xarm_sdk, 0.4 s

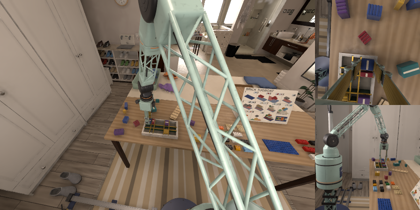R 648 377 65, 0 0 -100, 100 -4 0, 52. Base. Camera 63 221 783, 73 10 -67, 13 -99 0
arm.set_servo_cartesian([648.2, 376.6, 65.4, 179.7, 0.0, 87.8])
arm.set_gripper_position(249)
base.move(0.0, 0.0, 0.0)

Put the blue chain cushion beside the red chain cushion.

arm.set_servo_cartesian([648.2, 376.6, 66.0, 179.7, 0.1, 87.8])
arm.set_gripper_position(321)
